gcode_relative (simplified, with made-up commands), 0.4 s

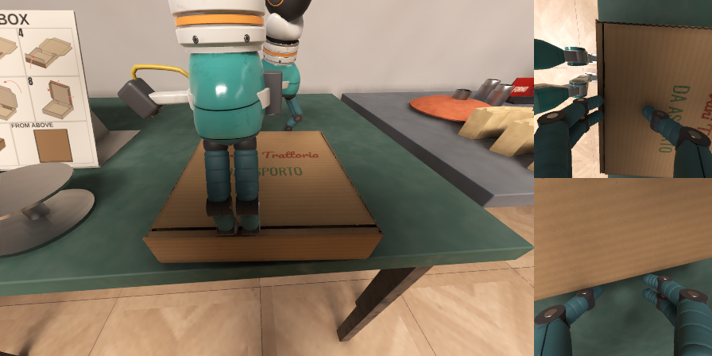R 610 -14 53, 21 9 -97, 14 98 12, 53, tips 0 -36 145, 12 35 146, -12 35 146. L 353 24 76, -3 -2 -100, 100 1 -3, 53, tips 0 35 145, 12 -35 146, -12 -35 146. Base. Head -1 38. Camera 194 -1 232, 79 -1 -62, -1 -100 0

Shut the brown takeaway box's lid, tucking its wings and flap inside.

T1 G91 G1 X0.0 Y0.0 Z0.0 A0.0 B0.0 C0.0 S54.0
T2 G91 G1 X10.2 Y0.4 Z-7.2 A1.0 B-0.3 C0.0 S54.4
T2 M100 (thumb) 0.0 0.9 1.0
